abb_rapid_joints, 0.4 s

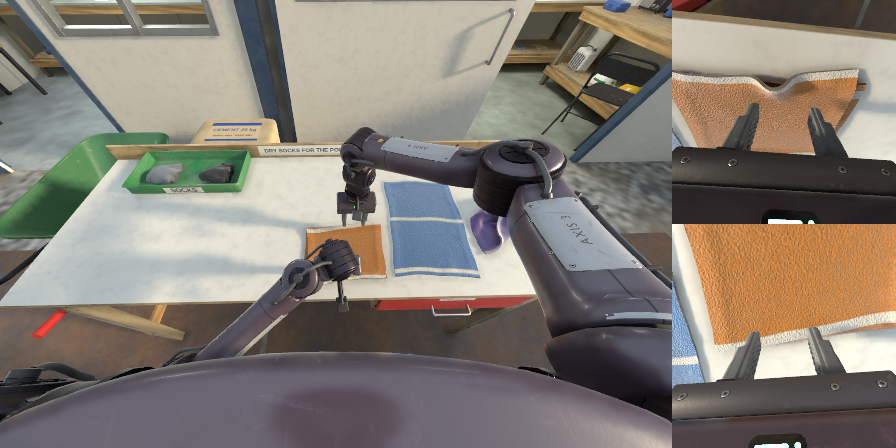R joints 86 10 -106 63 -73 4 142, 559 -58 888, 0 0 -100, -3 100 0, 50. L joints 6 12 -47 114 -16 -98 65, 393 -1 886, 33 2 -95, -3 100 1, 52. Torso joints 781. Base. Head 0 54. Camera 129 0 1482, 58 0 -81, 0 -100 0
T_ROB_R: MoveAbsJ [86.1,10.3,-106.4,62.7,-72.9,4.3,141.9], vmax, fine, tool0;
T_ROB_R: g_MoveTo 50.4;
T_ROB_L: MoveAbsJ [6.2,11.8,-46.6,114.3,-16.3,-97.8,65.2], vmax, fine, tool0;
T_ROB_L: g_MoveTo 52.3;
Set_torso [781.3];
Set_base [0.0,0.0,0.0];
Set_head [-0.1,54.3];

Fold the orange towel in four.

T_ROB_R: MoveAbsJ [84.7,2.6,-106.8,53.1,-73.1,5.8,140.5], vmax, fine, tool0;
T_ROB_L: MoveAbsJ [9.8,10.5,-50.3,110.4,-15.5,-96.8,67.9], vmax, fine, tool0;
